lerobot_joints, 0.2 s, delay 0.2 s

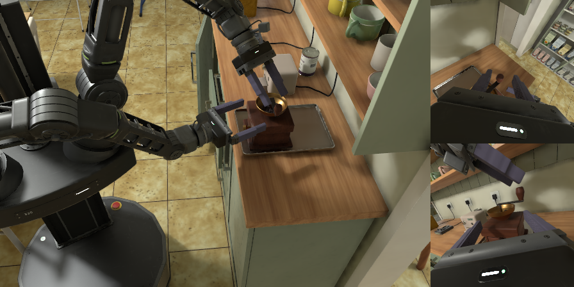R joints -63 87 13 76 156 48 -6, 195 578 919, 2 100 -2, 100 -2 0, 110. L joints 88 -6 -5 117 61 60 60, 243 619 1010, 75 13 -64, 17 -98 0, 55. Torso joints 533. Camera 852 70 1692, -58 34 -74, 51 86 0
{"right_j1.pos": -63.1, "right_j2.pos": 87.2, "right_j3.pos": 13.0, "right_j4.pos": 75.8, "right_j5.pos": 156.1, "right_j6.pos": 48.2, "right_j7.pos": -5.9, "right_grip.pos": 100, "left_j1.pos": 87.7, "left_j2.pos": -6.4, "left_j3.pos": -4.5, "left_j4.pos": 117.3, "left_j5.pos": 61.4, "left_j6.pos": 60.2, "left_j7.pos": 59.7, "left_grip.pos": 50, "t1.pos": 533.3}

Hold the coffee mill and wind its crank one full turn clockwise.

{"right_j1.pos": -66.4, "right_j2.pos": 94.9, "right_j3.pos": 12.9, "right_j4.pos": 59.5, "right_j5.pos": 154.5, "right_j6.pos": 40.7, "right_j7.pos": -1.6, "right_grip.pos": 100, "left_j1.pos": 87.1, "left_j2.pos": -4.8, "left_j3.pos": -3.8, "left_j4.pos": 117.8, "left_j5.pos": 62.9, "left_j6.pos": 58.2, "left_j7.pos": 58.0, "left_grip.pos": 50, "t1.pos": 533.7}
